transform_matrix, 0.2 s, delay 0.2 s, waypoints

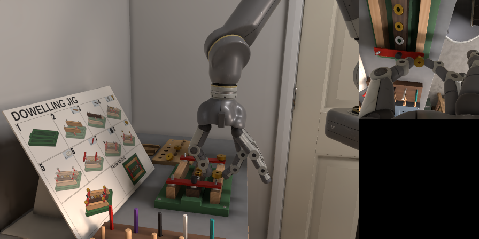R 513 20 961, 3 -1 -100, -94 34 -3, 22, tips 0 -24 176, 30 110 168, 0 22 178, -30 111 168. Base. Camera 743 673 1243, -20 -95 -23, -98 20 2
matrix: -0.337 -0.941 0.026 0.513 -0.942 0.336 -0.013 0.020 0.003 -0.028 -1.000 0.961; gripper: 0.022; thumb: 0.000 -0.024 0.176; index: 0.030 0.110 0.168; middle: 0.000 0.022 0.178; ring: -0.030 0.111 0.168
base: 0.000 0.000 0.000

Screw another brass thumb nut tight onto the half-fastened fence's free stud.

matrix: -0.348 -0.937 0.028 0.513 -0.938 0.347 -0.014 0.020 0.004 -0.031 -1.000 0.947; gripper: 0.007; thumb: 0.000 -0.021 0.175; middle: 0.000 0.017 0.177
